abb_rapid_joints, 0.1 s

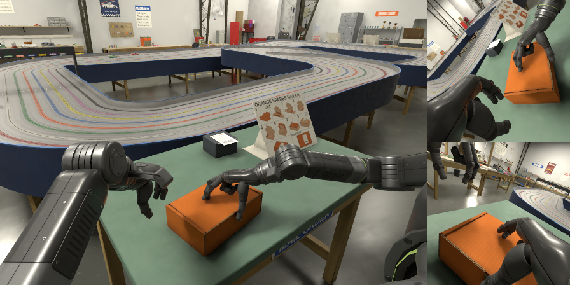R joints 48 36 -59 111 35 -48 49, 491 -14 79, 12 42 -90, 88 37 29, 91, tips 15 -9 124, 24 100 126, 7 95 126, -10 40 66, -21 39 60. L joints 59 51 -46 104 81 -64 -11, 508 175 164, 11 -13 -99, -60 79 -17, 40, tips 15 -20 125, 23 -75 125, 6 -74 126, -10 -41 66, -21 -39 60. Torso joints 277. Base. Camera 54 364 534, 71 -57 -42, -62 -79 1
T_ROB_R: MoveAbsJ [47.6,36.2,-59.1,111.0,35.0,-48.2,48.8], vmax, fine, tool0;
T_ROB_R: g_MoveTo 91.4;
T_ROB_R: Set_thumb [14.9,-9.1,123.6];
T_ROB_R: Set_index [24.0,100.0,125.6];
T_ROB_R: Set_middle [7.0,94.7,125.6];
T_ROB_R: Set_ring [-9.6,40.0,65.8];
T_ROB_R: Set_little [-21.1,39.2,59.6];
T_ROB_L: MoveAbsJ [58.5,50.8,-46.2,104.2,80.7,-63.8,-11.3], vmax, fine, tool0;
T_ROB_L: g_MoveTo 39.7;
T_ROB_L: Set_thumb [15.2,-19.7,124.6];
T_ROB_L: Set_index [23.4,-74.5,125.0];
T_ROB_L: Set_middle [6.1,-74.4,125.6];
T_ROB_L: Set_ring [-9.8,-40.6,66.2];
T_ROB_L: Set_little [-21.2,-39.2,60.0];
Set_torso [277.1];
Set_base [0.0,0.0,0.0];

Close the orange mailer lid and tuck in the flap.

T_ROB_R: MoveAbsJ [50.5,36.6,-58.9,111.9,37.0,-51.5,50.0], vmax, fine, tool0;
T_ROB_R: g_MoveTo 84.7;
T_ROB_R: Set_thumb [14.9,-3.1,125.6];
T_ROB_R: Set_index [23.9,99.3,125.5];
T_ROB_R: Set_middle [3.0,92.7,126.6];
T_ROB_R: Set_ring [-9.6,40.0,65.7];
T_ROB_R: Set_little [-21.4,39.2,58.8];
T_ROB_L: MoveAbsJ [58.1,51.7,-45.6,104.9,81.6,-63.4,-11.3], vmax, fine, tool0;
T_ROB_L: g_MoveTo 40.7;
T_ROB_L: Set_thumb [15.3,-19.0,124.7];
T_ROB_L: Set_index [23.4,-74.8,125.1];
T_ROB_L: Set_middle [6.0,-74.7,125.7];
T_ROB_L: Set_ring [-9.7,-40.7,66.3];
T_ROB_L: Set_little [-20.9,-39.2,60.1];
Set_base [0.1,0.0,0.0];
